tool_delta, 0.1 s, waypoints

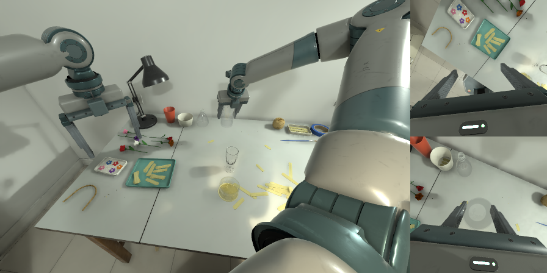R 111 428 678, -7 91 42, 99 1 14, 70. L -275 323 353, 0 100 0, 79 0 62, 128. Camera 622, 0 64 77, 100 0 0

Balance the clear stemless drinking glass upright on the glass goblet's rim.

R377487423499500500490 L500500500500500500500
